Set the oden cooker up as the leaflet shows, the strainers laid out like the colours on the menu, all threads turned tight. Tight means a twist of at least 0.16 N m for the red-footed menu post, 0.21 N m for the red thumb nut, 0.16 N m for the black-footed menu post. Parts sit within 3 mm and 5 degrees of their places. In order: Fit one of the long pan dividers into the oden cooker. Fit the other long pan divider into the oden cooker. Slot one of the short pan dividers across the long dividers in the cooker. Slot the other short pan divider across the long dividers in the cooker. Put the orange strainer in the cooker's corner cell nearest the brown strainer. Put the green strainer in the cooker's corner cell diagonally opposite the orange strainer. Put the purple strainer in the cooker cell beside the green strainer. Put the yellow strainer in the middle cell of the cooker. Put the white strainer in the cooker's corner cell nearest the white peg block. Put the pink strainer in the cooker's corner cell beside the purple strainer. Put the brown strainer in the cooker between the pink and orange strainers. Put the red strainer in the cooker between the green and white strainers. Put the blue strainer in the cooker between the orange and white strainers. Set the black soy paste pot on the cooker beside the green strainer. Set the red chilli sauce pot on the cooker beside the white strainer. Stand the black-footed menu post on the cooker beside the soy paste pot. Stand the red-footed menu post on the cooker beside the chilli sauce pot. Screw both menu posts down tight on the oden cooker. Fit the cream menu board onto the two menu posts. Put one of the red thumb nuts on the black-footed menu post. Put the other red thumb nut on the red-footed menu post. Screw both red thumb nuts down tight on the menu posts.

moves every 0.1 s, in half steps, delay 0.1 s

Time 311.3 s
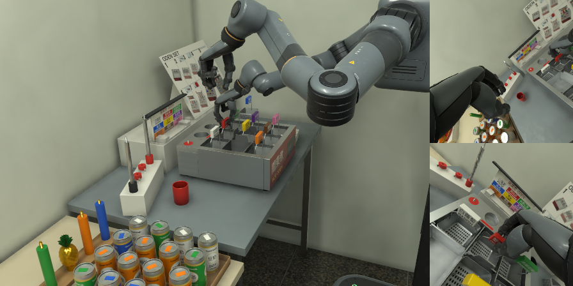C524 R499639618496600504406495535013t517531624i525562624m506560625r486543556e610586636 L495579537500600500586500448027t517475624i525431624m506431625r487460566e550564446

Rt500494500i501506500m500509500r500499505
Rr500499505
Ri500503500r500499505
Rr500499505
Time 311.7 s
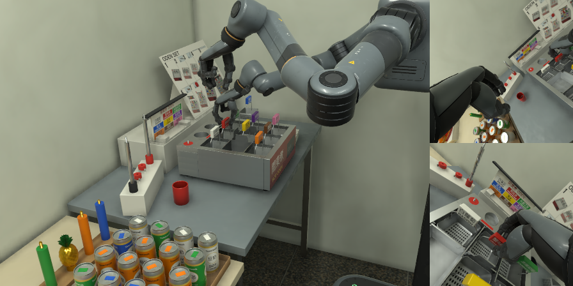C524 R499639618496600504406495535026t517526624i525568624m506569625r487541562e610586636 L495579537500600500586500448027t517475624i525431624m506431625r487460566e550564446

Rr500499505
hold
hold
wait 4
R500464500
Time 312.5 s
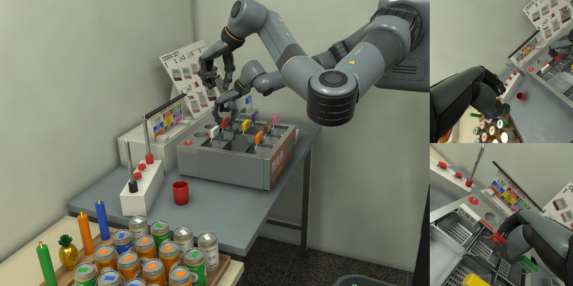C524 R499639618496600504406495535027t517525624i525569624m506569625r487540566e610586636 L495579537500600500586500448027t517475624i525431624m506431625r487460566e550564446

R500426500
R500398500
R500384498e486460522
R498374498e480454522
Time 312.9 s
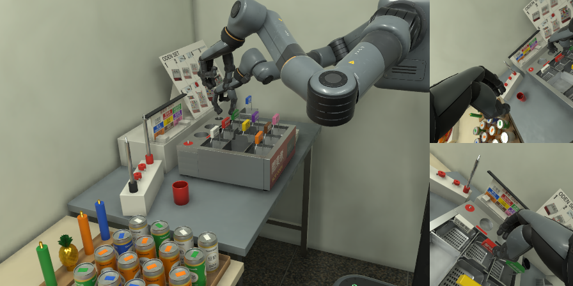C524 R499622618496600504406495535027t517525624i525569624m506569625r487540566e609580641 L495579537500600500586500448027t517475624i525431624m506431625r487460566e550564446

R500374498e478454516
R500374500e476452512
R498376500e474450508
R500398500e478458506
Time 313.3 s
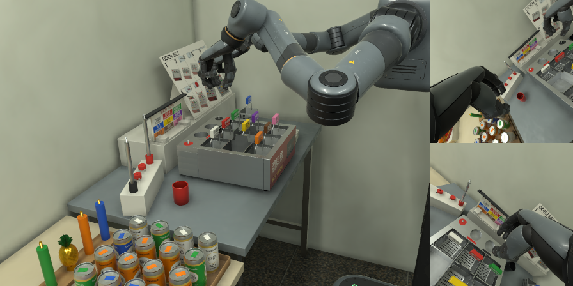C524 R498594618496600504406495535027t517525624i525569624m506569625r487540566e604570644 L495579537500600500586500448027t517475624i525431624m506431625r487460566e550564446

R500424500
R500458500
hold
R500500500
